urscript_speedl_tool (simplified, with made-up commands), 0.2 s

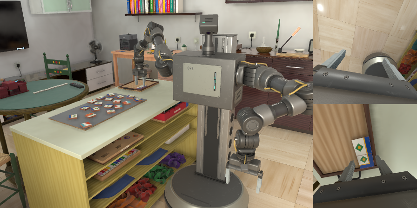R -146 583 2071, 0 100 0, 86 0 -52, 61. L 328 689 902, 0 100 0, -84 0 54, 110. Base. Camera 1375, -1 34 94, 100 3 0

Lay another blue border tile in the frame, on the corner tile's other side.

right: speedl(in_tool([-0.223, -0.013, -0.028, 0.01, 0.01, -0.09]), a=5)
right: rq_move(114)
left: speedl(in_tool([0.000, 0.000, 0.000, 0.00, 0.00, 0.00]), a=5)
left: rq_move(0)
set_base([0.000, 0.000, 0.00])
